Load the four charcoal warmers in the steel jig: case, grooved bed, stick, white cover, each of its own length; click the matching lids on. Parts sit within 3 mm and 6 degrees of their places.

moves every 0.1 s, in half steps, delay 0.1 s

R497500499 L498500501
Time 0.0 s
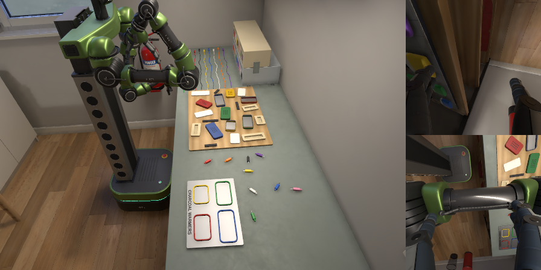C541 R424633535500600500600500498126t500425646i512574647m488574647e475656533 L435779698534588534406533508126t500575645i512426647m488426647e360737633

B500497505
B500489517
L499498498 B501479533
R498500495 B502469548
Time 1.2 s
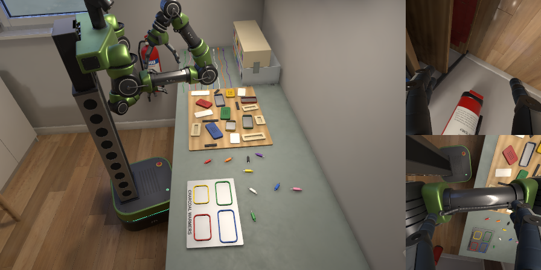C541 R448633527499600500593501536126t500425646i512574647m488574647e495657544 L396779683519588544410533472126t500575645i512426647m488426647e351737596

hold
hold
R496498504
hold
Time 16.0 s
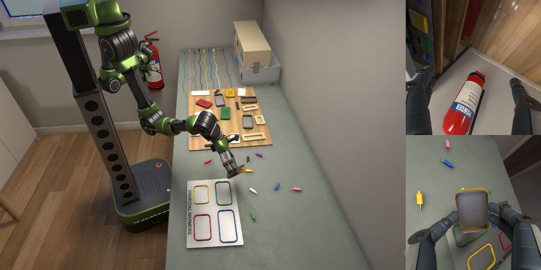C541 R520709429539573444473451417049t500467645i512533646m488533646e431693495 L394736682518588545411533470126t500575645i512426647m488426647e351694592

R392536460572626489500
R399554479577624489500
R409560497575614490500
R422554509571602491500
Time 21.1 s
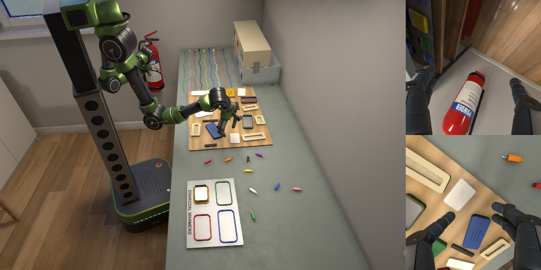C541 R522716505499600499431498428064t500459645i512540647m488540647e432695508 L394736682518588545411533470126t500575645i512426647m488426647e351694592

R567502663501458497500
R566504663501460497500
R566504663502460499500
R566506663502458499500
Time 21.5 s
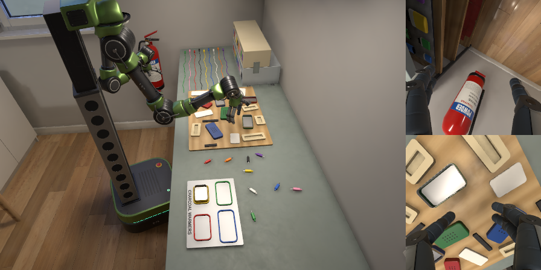C541 R534717534499600499451498413064t500459645i512540647m488540647e445691515 L394736682518588545411533470126t500575645i512426647m488426647e351694592

R567506663502458499500
R568506663504458499500
R567504663504458499500
R566504659504460499500
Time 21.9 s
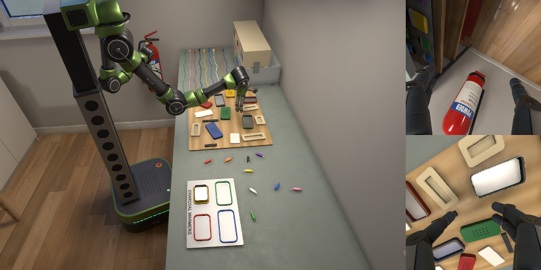C541 R544719557499600499470499405064t500459645i512540647m488540647e456685522 L394736682518588545411533470126t500575645i512426647m488426647e351694592

R563504650501462497500
R555504635501466497500
R544500610501472497500
R534498583502478499500
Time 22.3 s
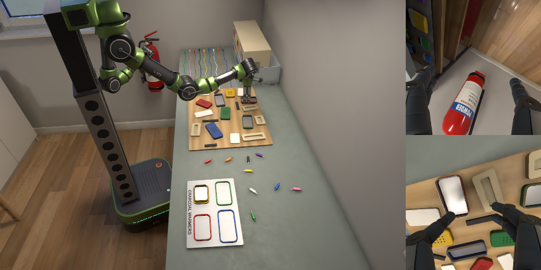C541 R555720584500600499493499400064t500459645i512540647m488540647e473669537 L394736682518588545411533470126t500575645i512426647m488426647e351694592

R520498550
hold
R502498506
hold
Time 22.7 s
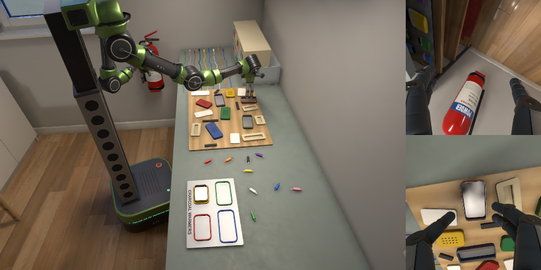C541 R558720590499600500498500400064t500459645i512540647m488540647e477663540 L394736682518588545411533470126t500575645i512426647m488426647e351694592

hold
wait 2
R502520495
R506540494
R506550494
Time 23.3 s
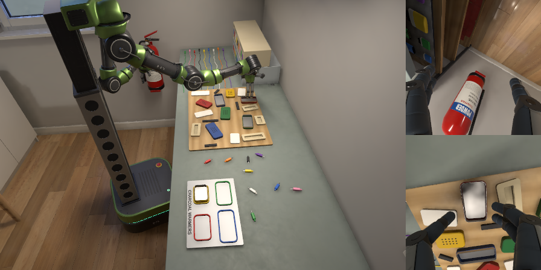C541 R558721590500600500498500400064t500459645i512540647m488540647e477662540 L394736682518588545411533470126t500575645i512426647m488426647e351694592

R504546494
R501536497
R497524499
R497512499
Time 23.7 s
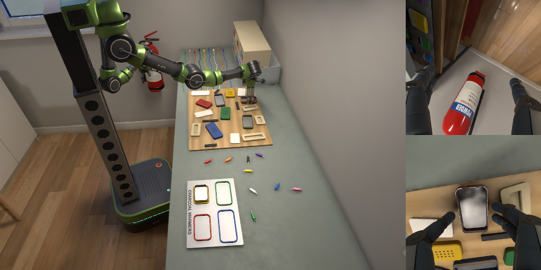C541 R559729589499600500498500400064t500459645i512540647m488540647e479660540 L394736682518588545411533470126t500575645i512426647m488426647e351694592

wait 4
R497498499
hold
hold
hold
Rt500505500i500495500m500495500
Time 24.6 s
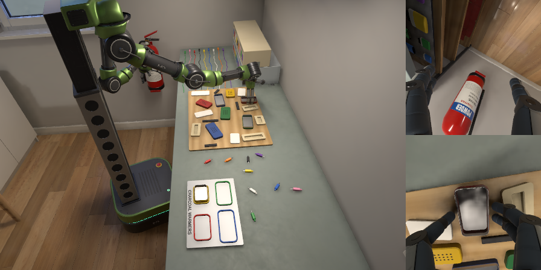C541 R559730589500600500498500400064t500459645i512540647m488540647e479660540 L394736682518588545411533470126t500575645i512426647m488426647e351694592

R497498497
Rt500505500i500495500m500495500
Rt500505500i500495500m500495500
R497498499i500497500m500497500
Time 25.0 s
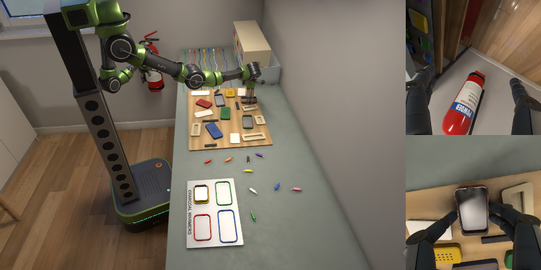C541 R559730589500600500498500400055t500464645i512535647m488536647e479660540 L394736682518588545411533470126t500575645i512426647m488426647e351694592

Rt500516497i500488498m500488498
Rt500528491i500478495m500479495
Rt500530489i500476493m500476493
R497498499t500526491i500477494m500478494
R497496499t500521494i500481496m500482496
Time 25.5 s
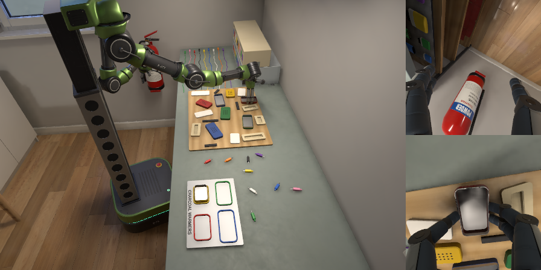C541 R559730589500600500498500400048t500468644i512533646m488533646e479660540 L394736682518588545411533470126t500575645i512426647m488426647e351694592

R497490499t500517496i500484497m500484497
R497480499t500515497i500486498m500486498
R495470491t500513498i500487498m500487498
R490462478499504498500t500512498
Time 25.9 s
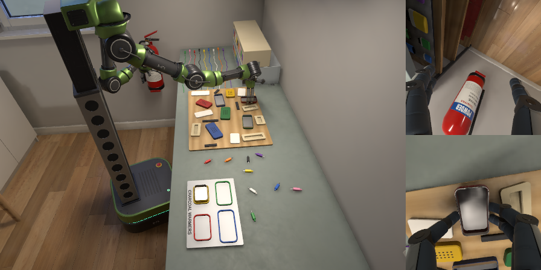C541 R559728589500600500498500400048t500468645i512533647m488533647e479661540 L394736682518588545411533470126t500575645i512426647m488426647e351694592

R480460452500510500500t500512498i500488498m500489498
R471460421500518500500t500512498i500490498m500490498
R459466387500524500500t500511498i500491498m500491498
R451474360500530500500t500510498
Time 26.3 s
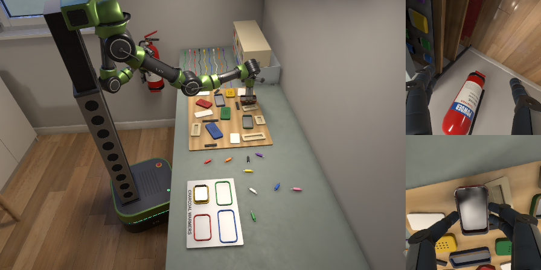C541 R555721578500600500490500400049t500467645i512533647m488533647e472671534 L394736682518588544411533470126t500575645i512426647m488426647e351694592

R444482346500532500500m500492498
R441486338500534500500
R440488335500536500500
R442488334498536501500
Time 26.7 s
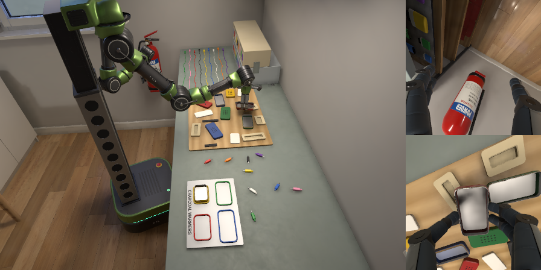C541 R548719557501600500475501403049t500467645i512533647m488533646e462681524 L394736682518588545411533470126t500575645i512426647m488426647e351694592

R442488334499536503500t500512498i500490498m500490499
R442490334499536503500
R442492334498536501500
R442494334498536501500
